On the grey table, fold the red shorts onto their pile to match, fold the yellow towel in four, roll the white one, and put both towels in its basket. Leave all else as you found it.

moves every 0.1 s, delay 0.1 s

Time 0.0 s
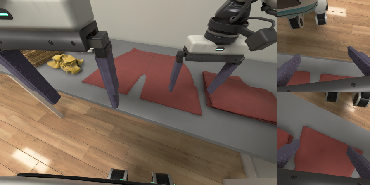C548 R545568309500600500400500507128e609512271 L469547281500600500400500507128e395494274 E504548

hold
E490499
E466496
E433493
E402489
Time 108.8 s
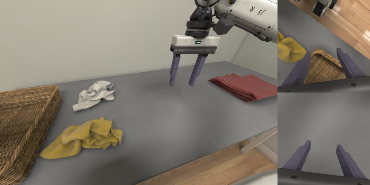C537 R542558334500600500400500498070e602518300 L414558256500600500451500413070e369524205 E480537

B500500483
R499500500 B500500489
hold
hold
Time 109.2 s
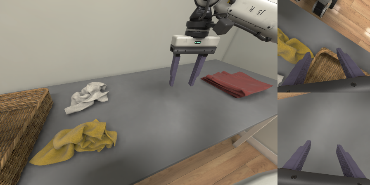C537 R542558334500600500400500498070e603518299 L414558256500600500451500413070e369524206 E480537

hold
hold
hold
E508503
E532511
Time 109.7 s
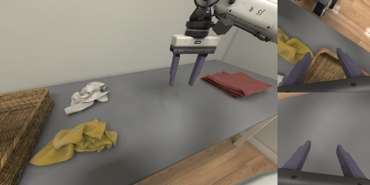C537 R542558334500600500400500499070e603517299 L414558257500600500451500413070e369524206 E480537

E562521
E584528
E587529
E567522
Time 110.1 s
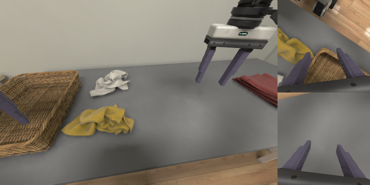C543 R573555316500600500404500529070e621515264 L428555282500600500426500432070e369521248 E498543

hold
hold
hold
hold
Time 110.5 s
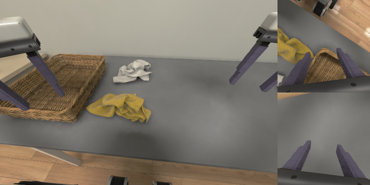C545 R584554306500600500409500542070e625514249 L435554291500600500418500443070e373520265 E505546

hold
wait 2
R492500503500502500500
R484500506500505500497
R475501508500507500500
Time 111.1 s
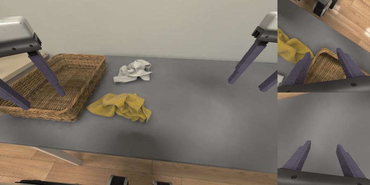C546 R582554307500600500410500544070e624514249 L436554292500600500418500443070e373520266 E506546

R469501511500509500500
R463502513500512500500
R458503514501513501494e477488524
R456504515501514501500e475487523
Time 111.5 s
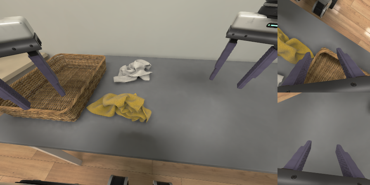C546 R567555312500600499418501558061e617510258 L436554291500600500418500443070e373520266 E506546

R456505516500514500500e472489524
R456506515500514500500
R456507515501515501495
R457508515501516501500
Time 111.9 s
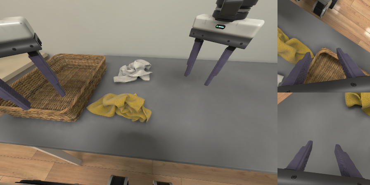C546 R548558318501600499433501574056e605505269 L436555291500600500418500443070e373520266 E506546

R458509515501516501497
R458509515501515500500
R459510515500515500497e463496516
R460510514500516501500
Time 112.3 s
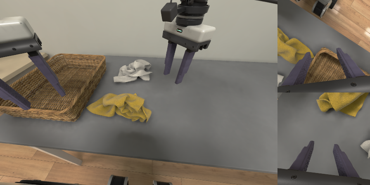C546 R526562326501600499456501590050e585503280 L436555291500600500418500443070e373520266 E506546

R461510514501516501497
R462512514501516500500
R464513514501516500497
R466515513501516500500
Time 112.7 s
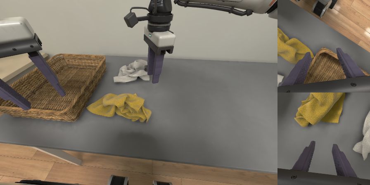C546 R511567331501600499477501597044e572505285 L436555291500600500418500443070e373520266 E506546

R467517513501515501500
R469521511501514501500
R473523509501513500500
R480524506501511500500
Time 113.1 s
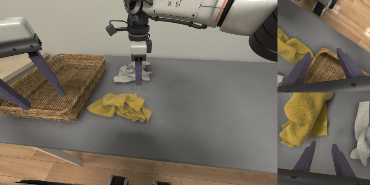C546 R497575336500600499500501600044e556510288 L436555291500600500418500443070e373520266 E506546

R486523504501507501500
R492519502501504501500
R495515501500502500500
R498508500500501500500
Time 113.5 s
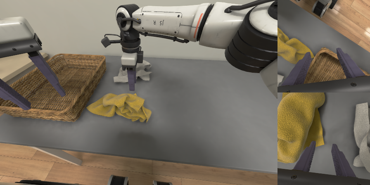C546 R492585338500600500510500599044e550515290 L436555291500600500418500443070e373520266 E506546

hold
hold
hold
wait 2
R500501500500497500497
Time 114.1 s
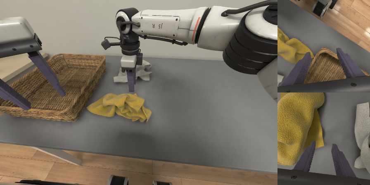C546 R491586338500600500511500599044e549516290 L436555291500600500418500443070e373520266 E506546

R500502499500495500500
R500503498500493500500
R501505498500490500500
R501507499500488500500
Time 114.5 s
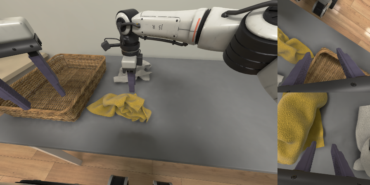C546 R491587337500600500504500600041e550516290 L436555291500600500418500443070e373520266 E506546

R501509498500487500500
R501511497500487500500
R501513498500490500497
R500513498500494500500
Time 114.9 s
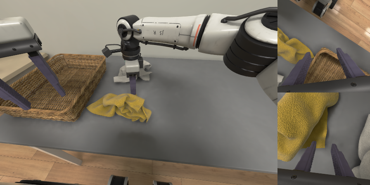C546 R492591336500600500482500598041e552519291 L436555291500600500418500443070e373520266 E506546

R500512499
R501510499
R500509499
R500507500
